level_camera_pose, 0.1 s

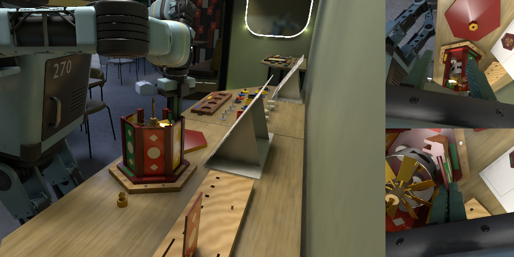R -41 288 824, 1 100 -1, 79 0 62, 3. L -65 148 1161, -17 91 -39, 91 -1 -41, 50. Base. Camera 468, 2 37 93, 100 -4 0
R490572456501600499579500562003 L484537540483591461591499459050 B500500500

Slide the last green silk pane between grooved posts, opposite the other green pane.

R490572456501600499579500562018
